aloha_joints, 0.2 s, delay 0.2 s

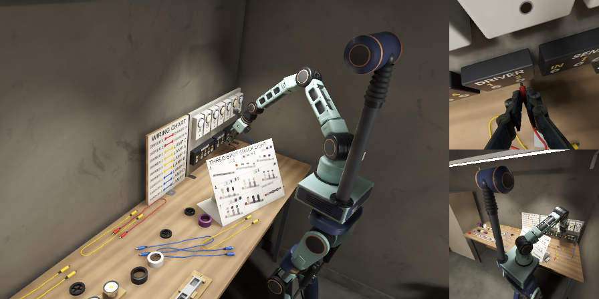R joints 29 54 22 88 -10 15 -23, 699 -109 110, 47 10 -88, 21 -98 0, 11. Torso joints 431. Base. Camera -421 1309 1036, 55 -68 -48, -74 -67 10
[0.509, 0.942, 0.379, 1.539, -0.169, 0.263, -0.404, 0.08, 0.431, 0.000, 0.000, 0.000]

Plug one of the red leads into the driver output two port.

[0.479, 0.957, 0.363, 1.492, -0.163, 0.289, -0.386, 0.00, 0.431, 0.000, 0.000, 0.000]
